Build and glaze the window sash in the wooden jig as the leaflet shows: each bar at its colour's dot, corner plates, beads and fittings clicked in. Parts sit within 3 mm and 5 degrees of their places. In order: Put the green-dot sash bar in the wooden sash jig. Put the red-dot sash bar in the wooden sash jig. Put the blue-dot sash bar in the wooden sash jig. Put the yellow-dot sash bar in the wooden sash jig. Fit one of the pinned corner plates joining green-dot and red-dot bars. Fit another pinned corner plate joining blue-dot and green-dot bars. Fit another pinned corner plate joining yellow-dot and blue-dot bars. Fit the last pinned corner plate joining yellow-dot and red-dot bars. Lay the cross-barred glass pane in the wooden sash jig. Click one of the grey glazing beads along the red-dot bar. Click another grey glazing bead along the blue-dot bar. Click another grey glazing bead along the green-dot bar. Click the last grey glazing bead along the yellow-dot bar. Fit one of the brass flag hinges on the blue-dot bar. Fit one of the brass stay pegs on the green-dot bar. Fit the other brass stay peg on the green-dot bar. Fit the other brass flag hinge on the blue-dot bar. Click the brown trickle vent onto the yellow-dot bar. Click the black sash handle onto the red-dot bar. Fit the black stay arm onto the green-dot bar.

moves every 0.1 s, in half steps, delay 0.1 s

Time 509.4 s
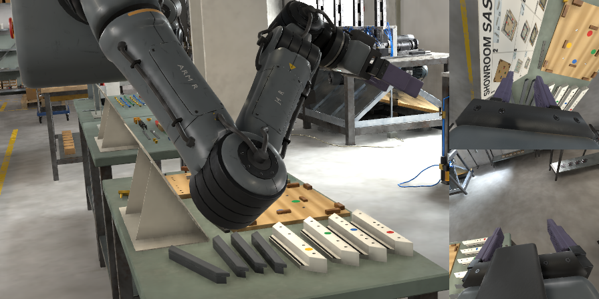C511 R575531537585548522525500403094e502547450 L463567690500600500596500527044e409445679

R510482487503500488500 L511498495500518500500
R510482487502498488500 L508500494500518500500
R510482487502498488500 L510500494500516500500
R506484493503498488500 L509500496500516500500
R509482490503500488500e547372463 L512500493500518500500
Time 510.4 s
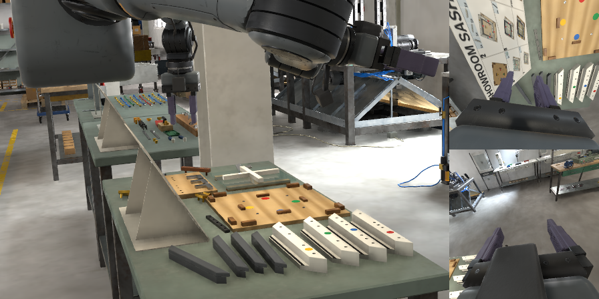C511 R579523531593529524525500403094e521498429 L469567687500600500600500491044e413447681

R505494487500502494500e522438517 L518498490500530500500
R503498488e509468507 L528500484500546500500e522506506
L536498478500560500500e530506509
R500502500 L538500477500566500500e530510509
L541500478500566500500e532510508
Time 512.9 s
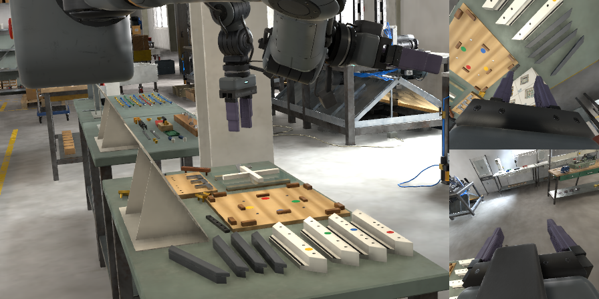C511 R579522527594526522523500403094e523486431 L506569666500600501441501419044e455444678

B493522456
R501500502 B492527446
B490531438
B490534432
B489536428
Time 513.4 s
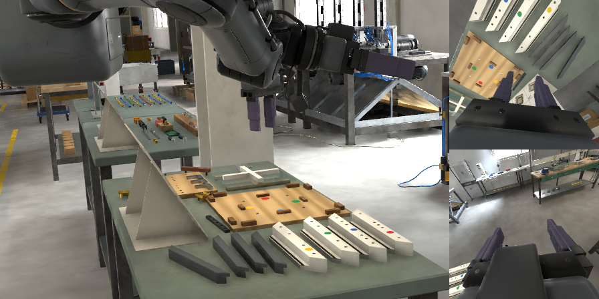C511 R564522510597526501501500400094e486486429 L523569662500600501424500435044e477444685

B489538425
B489538424
B490537426
B490535430
B490532435
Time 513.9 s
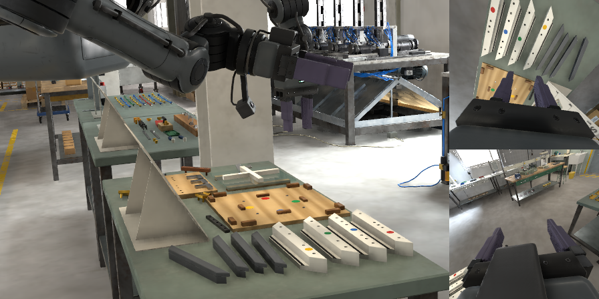C511 R540522495593526473473500404094e442486438 L543569651500600501409500458044e506444686

B491529442
B492525450
B493519461
B494512472
B495506484
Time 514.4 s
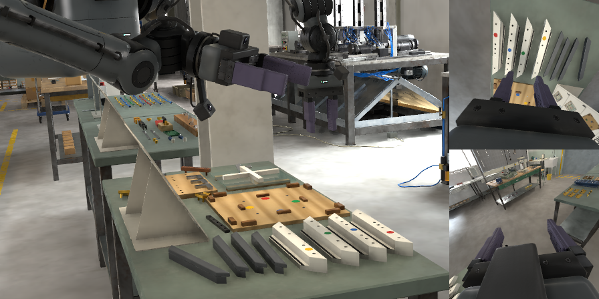C511 R523522489587526458456500410094e417486450 L554569642500600501403501475044e523444683

hold
hold
hold
hold
hold
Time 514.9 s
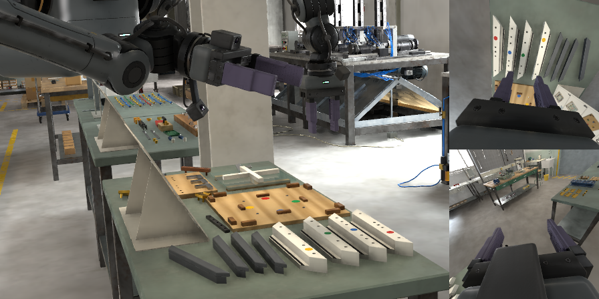C511 R521522488586526457455500410094e416486450 L554569642501600500403501476044e523444683

E506498
E527491
E558480
E588470
E604465
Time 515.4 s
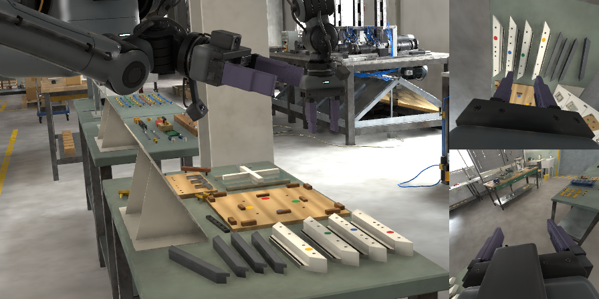C511 R521522488586526457455500411094e416486450 L554569642500600500403501476044e523444683

E600467
E576475
hold
hold
hold
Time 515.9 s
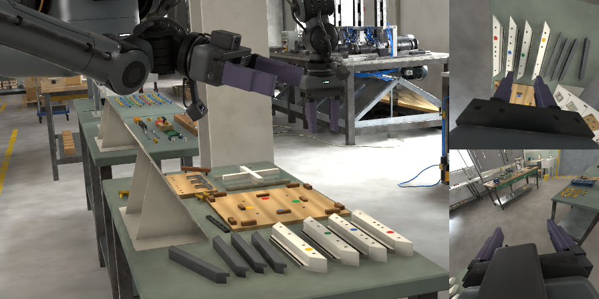C511 R521522488586526457455500411094e416486450 L554569642500600500403501476044e523444683

hold
hold
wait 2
R500502500 L500502500
R500508500e500508500 L500508500e500508500
R500518500e498520501 L500518500e500518500
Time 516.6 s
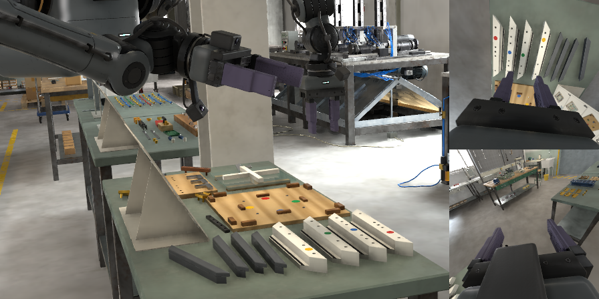C511 R521522488586526457455500411094e416486450 L554569642500600500403501476044e523444683

R500530500e497532499 L500528500e498530501
R500538500e500538500 L500538500e498538501
R500544500e507538500 L500546500e502544499
R498552501e518530503 L500552500e505548497
R500550500e513534502 L500550500e503546498
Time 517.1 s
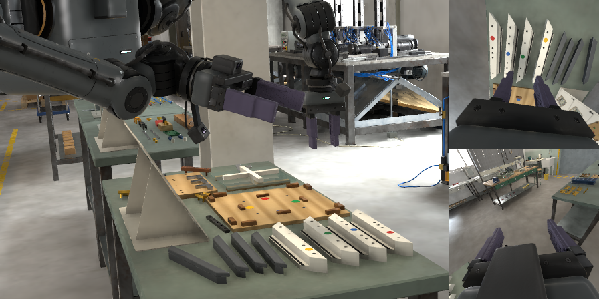C511 R521533488586526457455500411094e416494451 L554580642500600500403501476044e524453683

R500544500e503542501 L500544500e500542500
R500544500e500544500 L500544500e500544500
R500544500e500544500 L500544500e501544502
R500544500e503542501 L500542500e501542502
R500544500e503540501 L500542500e500542500
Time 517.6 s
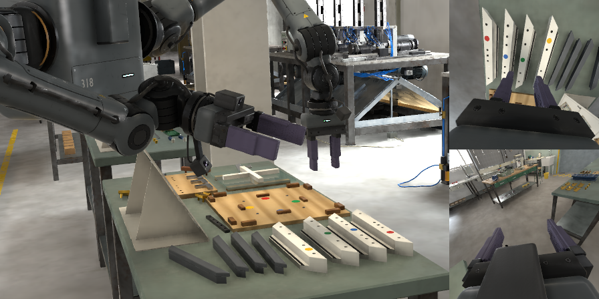C511 R521545488586526457455500411094e418505451 L554592642500600500403501476044e524466683

R500542500e500542500 L500544500e500544500
R500542500e500544500 L500544500e500544500
R498542501e500544500 L500542500e500542500
R500542500e500542500 L500540500e500542500
R500542500e498542501 L500540500e500542500
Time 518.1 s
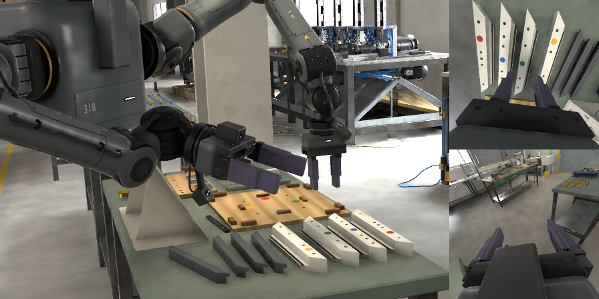C511 R521557488586526457455500410094e418517451 L554604642500600500403501476044e524478683

R500540500e495544499 L500540500e498542501
R500542500e497546499 L500544500e500544500
R500544500e500546500 L500544500e500544500
R500544500e500544500 L500542500e500544500
R500544500e500542500 L500542500e500542500
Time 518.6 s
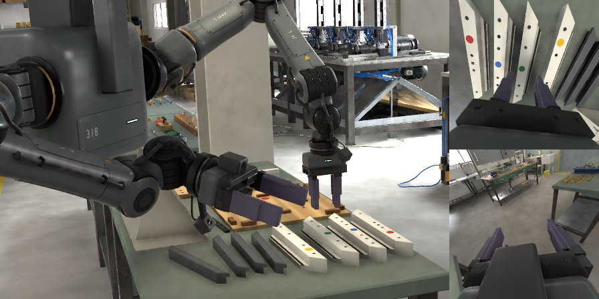C511 R521569488586526457455500411094e418529451 L554616642500600500403501476044e524490683

R500540500e495546499 L500540500e498540501
R500530500e482552497 L500530500e495536503
R500520500e485540497 L500520500e495524503
R498510501e495516499 L500510500e498512501
hold
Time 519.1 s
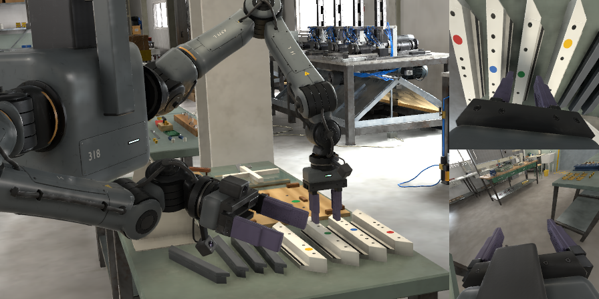C511 R521577488586526457455500411094e416542450 L554624642500600500403501476044e523499683

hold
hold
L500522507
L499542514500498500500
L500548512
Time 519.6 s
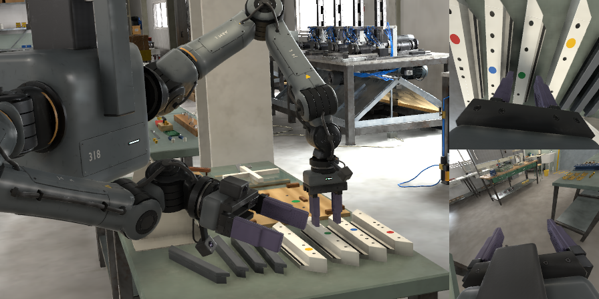C511 R521577488586526457455500411094e415542450 L554627643500600501403501476044e524501683

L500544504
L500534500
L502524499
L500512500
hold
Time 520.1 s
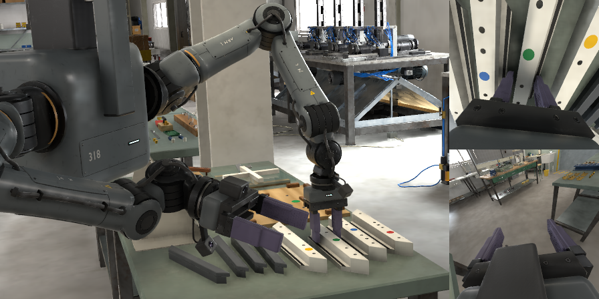C511 R521577488586526457455500411094e416542450 L554637644500600501403501475044e528507681

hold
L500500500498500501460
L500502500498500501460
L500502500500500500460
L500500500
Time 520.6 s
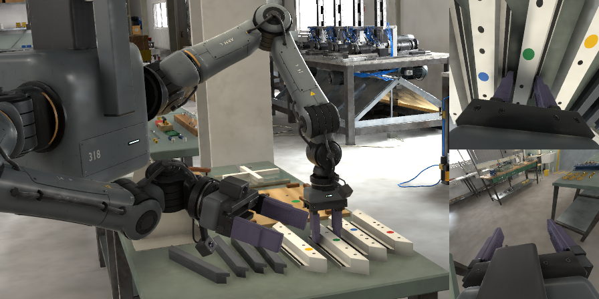C511 R521578488586526457455500411094e416542450 L554637644500600500403500475038e528508682

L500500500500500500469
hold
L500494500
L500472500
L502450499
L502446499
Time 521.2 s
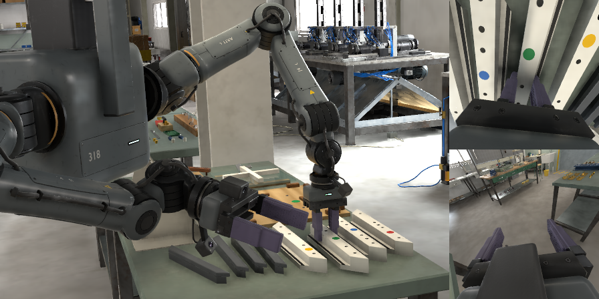C511 R521578488586526457455500411094e415542450 L553635644500600500403500475029e527506682

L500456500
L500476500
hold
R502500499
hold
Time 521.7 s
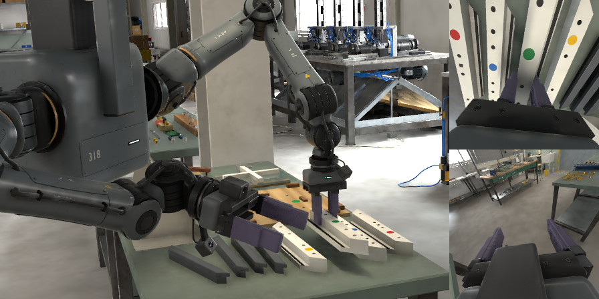C511 R521578488586526457455500411094e415542450 L554626644500600500403500475029e523501684

hold
L502490527
L502484556
L504482583
L505484596
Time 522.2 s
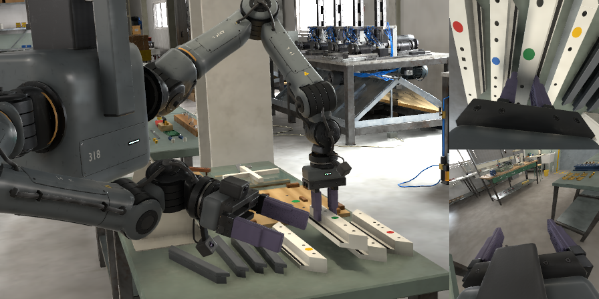C511 R521577488586526457455500411094e415542450 L554624650500600500403500475029e520500689

L505486601
L504488604500498500500
R500500500 L505490605
L507492604
L506494603
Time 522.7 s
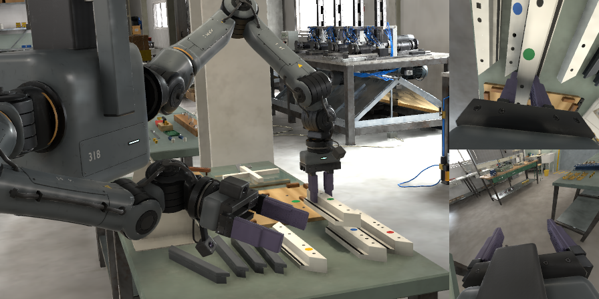C511 R521578488586526457455500410094e415542450 L555621677500600500403500474029e507499702

L504494604
L505494605
L505494605
L507496604
L506498603
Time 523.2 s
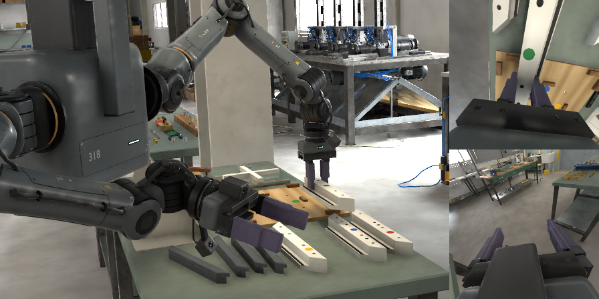C511 R521578488586526457455500410094e415542450 L557619706500600500403500474029e501498706

L504502604
L505504601
L505506592
L504510574
L503516545
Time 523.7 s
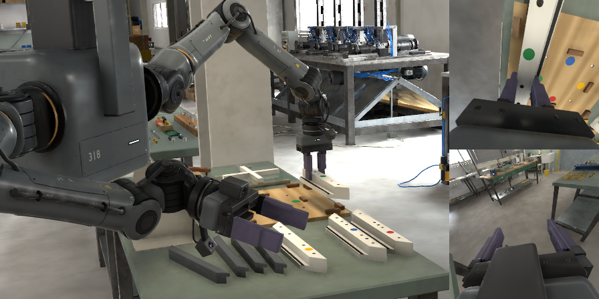C511 R521578488586526457455500410094e415542450 L559621736500600500403500474029e502505709

L501520518
L502512503
L500502500499498498500
L500498500
hold
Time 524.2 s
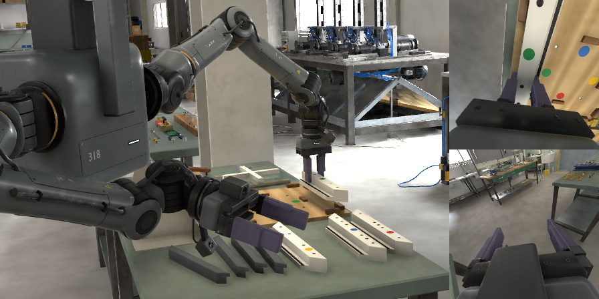C511 R521577488586526457455500411094e415542450 L559624740500600500404500474029e503507710

hold
hold
L502498499
L503498498
hold
hold
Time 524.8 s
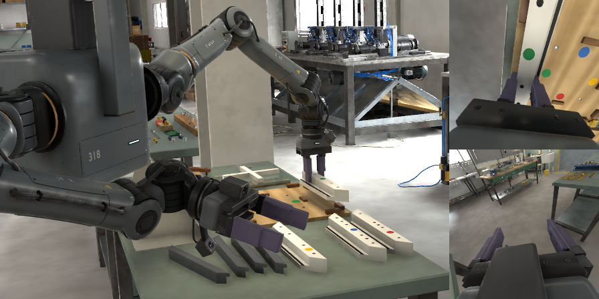C511 R521578488586526457455500411094e415542450 L559624740501600500404501474029e503507710

hold
L500500500
L500504500500502500500
L498508501
L499510503
L501510502
L500510500
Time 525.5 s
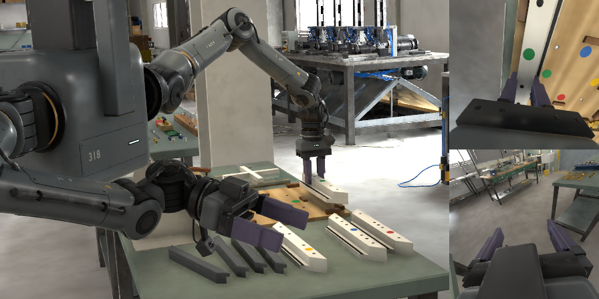C511 R521578488586526457455500411094e415542450 L559626740500600500403500474029e503508710

L500510500
L500510500
L502510499
L502508499
L500508500
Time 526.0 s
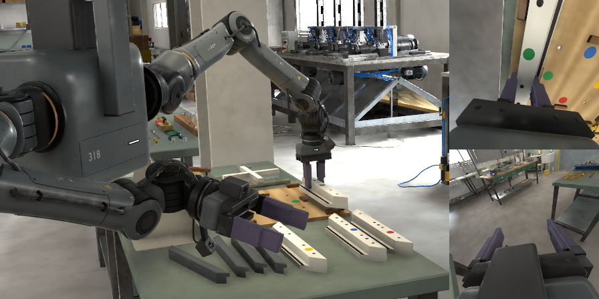C511 R521578488586526457455500411094e415542450 L559629740500600500403500474029e504511711

L501510502
L501510502
L500510500
L500510500
L500512500
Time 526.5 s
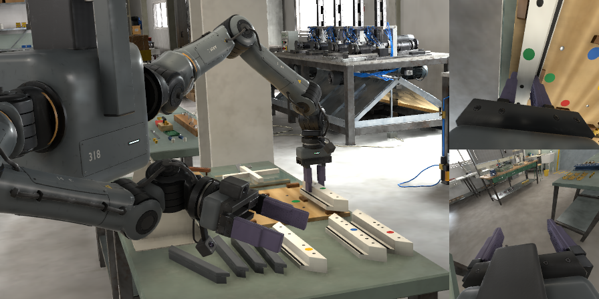C511 R521578488586526457455500411094e415542450 L559632740501600499403500475029e504513711

L500514500
L499514498
L499498498500500500500
hold
hold
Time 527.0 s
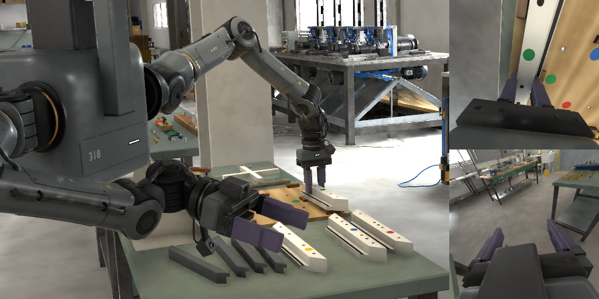C511 R521578488586526457455500411094e415542450 L559633740501600498403500475030e505514711

hold
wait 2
L500500500503500501500
L500504500504500500500
L500510500
L498514501505498501500
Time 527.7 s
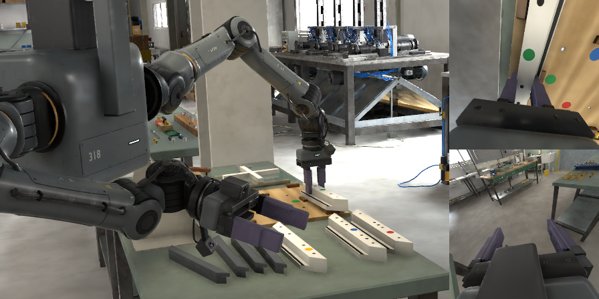C511 R521578488586526457455500411094e415542450 L559633740501600499403500475029e505514711

L500500500500500500500
L500500500500500500500
L500500500
hold
hold
hold
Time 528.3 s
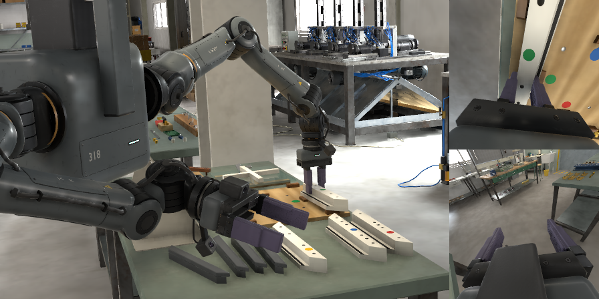C511 R521578488586526457455500411094e415542450 L559633740500600500403500475029e505514711

L498480504503498501500
L496462509504498500500
L497454515504500500500
L496460521
L492476535501500502500
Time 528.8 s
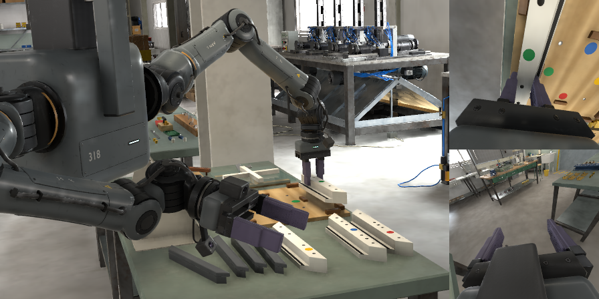C511 R521578488586526457455500411094e415542450 L558626742500600503403501474029e504509710

L487492549
L486500547
L490500536
L495498519
hold
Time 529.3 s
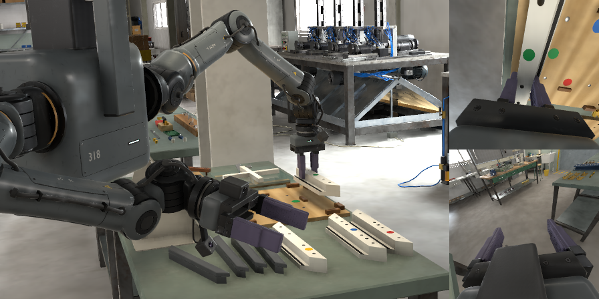C511 R521578488586526457455500410094e415542450 L555624753500600503403500474029e503510711

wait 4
L501500502
hold
hold
L500498500
hold
hold
L500500500
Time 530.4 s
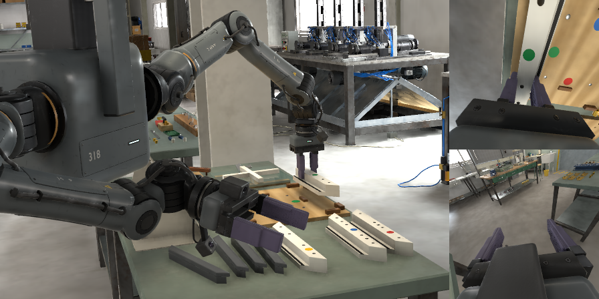C511 R521578488586526457455500411094e415542450 L555624753500600504403500474029e503510711

L501506502
L503510501
L502510499499500498500
L502508499
L500508500
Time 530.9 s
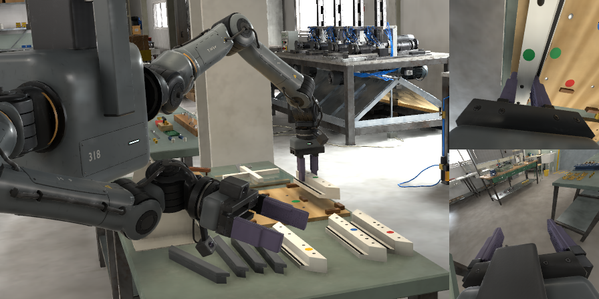C511 R521578488586526457455500411094e415542450 L556627753500600503403501474029e503512711

L501510502
L500510500
L500510500
L500510500
L500510500
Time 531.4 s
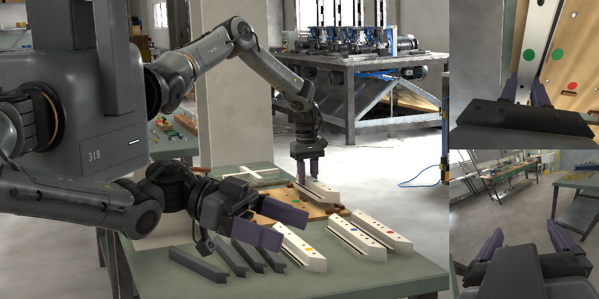C511 R521578488586526457455500411094e415542450 L555630753500600503403501474029e504514712

L502508499
L502508499
L500510500
L500510500
L501510502
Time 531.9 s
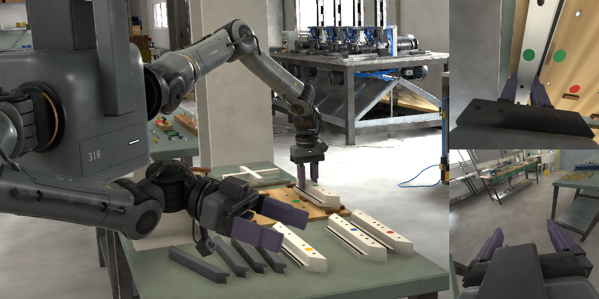C511 R521578488586526457455500411094e415542450 L555633753500600503403501474029e504516712

L501510502
L500510500
L499510498497500499500
L500498500500500500500
L500498500499500498500
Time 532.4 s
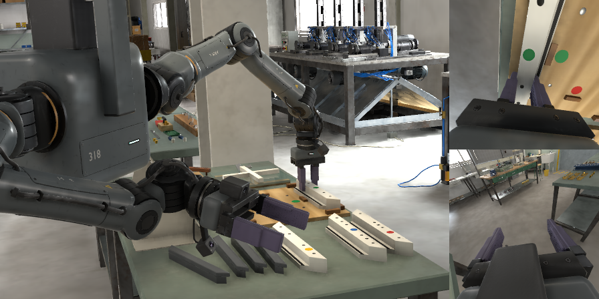C511 R522578488586526457455500411094e415542450 L556634753499600504403500474029e505518712

hold
hold
hold
hold
L501500497500500500510
L501500497497500499509
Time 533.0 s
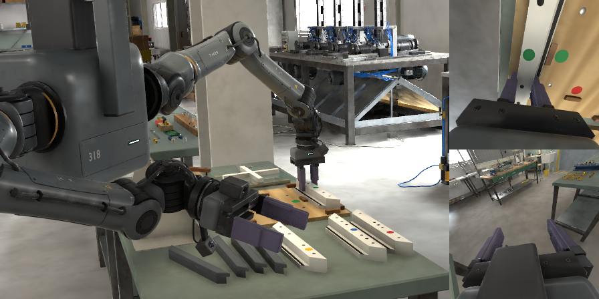C511 R521578488586526457455500411094e415542450 L556634753500600504403501474029e505517712

hold
hold
L500500500500500500500
hold
hold
L500480500
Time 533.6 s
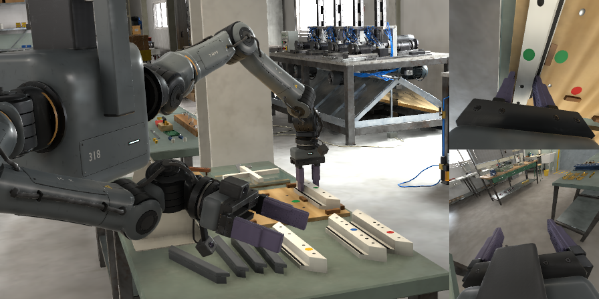C511 R521578488586526457455500411094e415542450 L556634753500600503403501474038e505517712

L501458497500500500506
L511452471497500499500
L522464434495500499500
L529478410495500499500
L531488401496500500500
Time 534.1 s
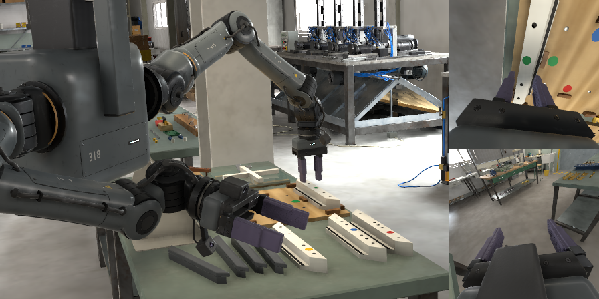C511 R521578488586526457455500411094e415542450 L558625746501600502403501474038e504509710

L533492400495500499500
L533494400493500500500
L533494400493500500500
L533496400495500499500
L533498400495500499500
